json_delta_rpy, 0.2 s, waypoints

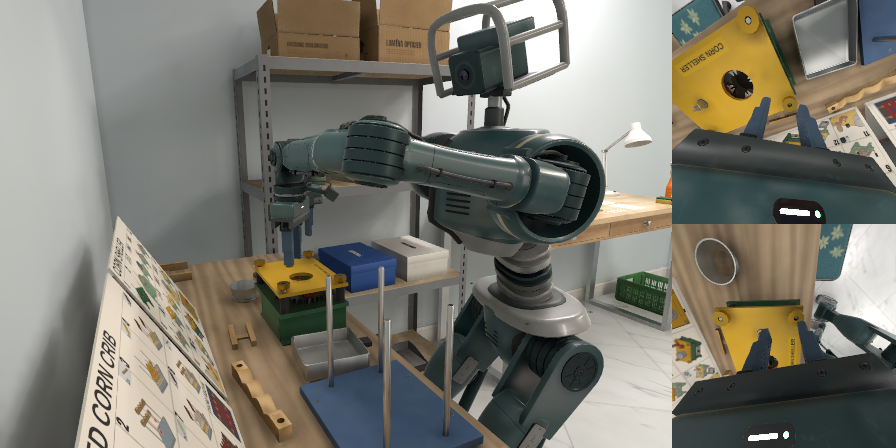R 419 -237 190, 1 0 -100, -90 -44 -1, 37. L 455 -25 191, 0 -1 -100, 40 92 -1, 38. Base. Camera 508 849 455, -16 -96 -22, -99 17 -2

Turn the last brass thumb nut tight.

{"right": {"position": {"x": -18.4, "y": -4.9, "z": -34.0}, "rotation": {"roll": -0.2, "pitch": 0.5, "yaw": 1.5}}, "left": {"position": {"x": 20.2, "y": 5.6, "z": -34.0}, "rotation": {"roll": 0.2, "pitch": -0.5, "yaw": 2.0}}, "base": {"forward": 0.1, "left": 0.2, "turn_left": 0.0}}
